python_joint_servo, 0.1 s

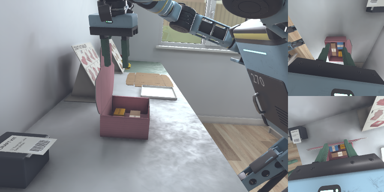R joints 135 4 -78 54 75 -94 48, 679 -38 327, 42 0 -91, 0 -100 0, 50. L joints 145 26 -110 62 -55 91 -73, 615 192 263, -8 -19 -98, 96 -27 -2, 40. Torso joints 365. Base. Camera 536 794 343, 0 -96 -27, -100 -2 6
right.servo_j([2.362, 0.073, -1.356, 0.942, 1.316, -1.635, 0.838])
right.gripper.move(0.050)
left.servo_j([2.530, 0.451, -1.923, 1.077, -0.960, 1.590, -1.267])
left.gripper.move(0.040)
torso.move(0.365)
base.move(0.000, 0.000, 0.000)

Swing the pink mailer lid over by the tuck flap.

right.servo_j([2.362, 0.075, -1.357, 0.949, 1.315, -1.636, 0.844])
left.servo_j([2.463, 0.326, -1.923, 0.848, -0.953, 1.592, -1.216])
